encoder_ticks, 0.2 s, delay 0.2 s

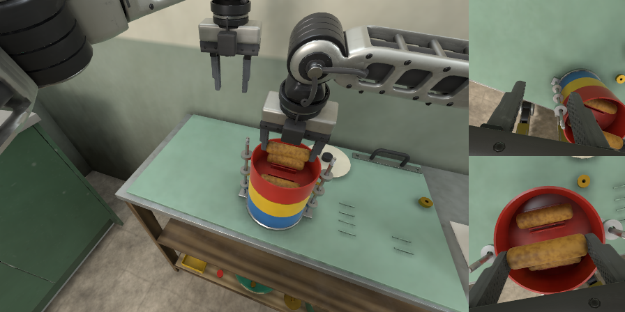R joints 90 34 -84 114 -99 97 -82, 421 -111 227, 20 -7 -98, -34 -94 0, 87. L joints 103 -1 -92 44 -79 98 35, 553 6 299, 0 0 -100, -17 -98 0, 50. Torso joints 464. Base. Head 0 46. Camera 120 0 518, 69 0 -72, 0 -100 0
3077,2440,1091,3340,917,3154,1114,87,3221,2032,1003,2544,1144,3162,2452,50,464,0,0,2048,2047,2572

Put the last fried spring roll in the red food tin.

3015,2444,1045,3343,840,3101,1121,85,3221,2032,1003,2545,1144,3162,2452,50,464,0,0,2048,2047,2571
